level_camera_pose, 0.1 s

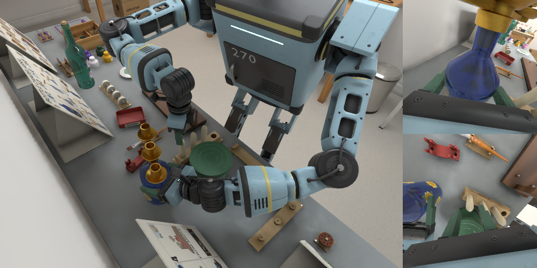R -52 640 569, 1 100 0, 17 0 99, 40. L -128 685 439, -82 35 46, 49 -1 87, 89. Base. Camera 776, 2 74 67, 100 -2 0
R487660392501600500517500599040 L468671360418535546549499587089 B500500500

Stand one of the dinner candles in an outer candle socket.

R487665392501600500517500599038 L468671360418535546549499587079
